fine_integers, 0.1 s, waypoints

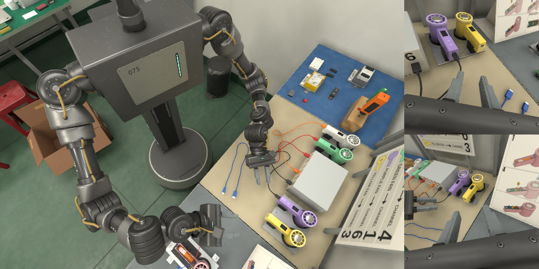R 630 -32 220, 45 67 -59, 83 -55 0, 43. L 567 189 83, 77 -29 -58, -36 -93 -1, 31. Base. Camera 593 -111 894, -39 22 -89, 54 84 -2
63043,-3204,22042,-21789,-11741,-11112,4322,56747,18854,8266,26113,-4910,13595,3070,0,0,0

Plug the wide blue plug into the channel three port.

63067,-3238,22078,-21815,-11693,-11112,4322,55474,16488,7555,25064,-6965,12880,3070,-6,1,0
